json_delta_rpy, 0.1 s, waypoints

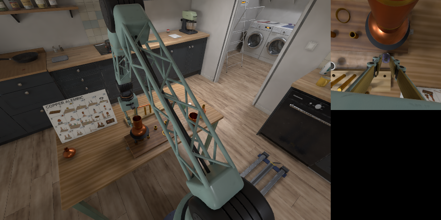R 790 -21 84, -9 1 -100, 9 100 0, 30. Base. Camera 50 165 898, 61 -40 -68, -54 -84 0

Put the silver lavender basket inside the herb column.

{"arm": {"position": {"x": -0.2, "y": 0.0, "z": -5.3}, "rotation": {"roll": 0.0, "pitch": -0.3, "yaw": -0.1}}, "base": {"forward": 0.0, "left": -0.3, "turn_left": 0.0}}
